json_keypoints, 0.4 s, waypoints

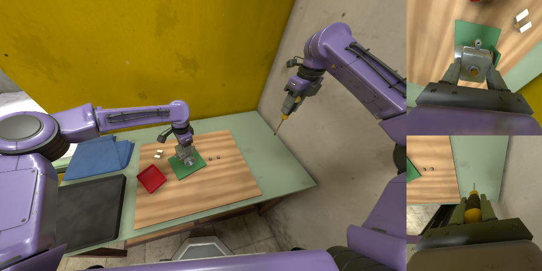R 528 -360 328, 0 0 -100, 31 -95 0, 30. L 511 55 140, 0 0 -100, 88 47 0, 57. Base. Camera 129 -6 639, 67 -4 -74, -7 -100 0
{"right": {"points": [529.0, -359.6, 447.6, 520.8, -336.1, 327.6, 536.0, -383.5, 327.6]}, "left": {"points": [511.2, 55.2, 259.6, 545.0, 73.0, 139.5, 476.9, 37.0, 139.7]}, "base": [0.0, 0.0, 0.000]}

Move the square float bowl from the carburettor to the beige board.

{"right": {"points": [528.9, -359.3, 447.5, 525.5, -349.7, 327.5, 531.8, -368.7, 327.5]}, "left": {"points": [510.5, 54.8, 263.6, 540.5, 70.9, 143.8, 481.4, 39.1, 143.5]}, "base": [0.0, 0.0, -0.001]}
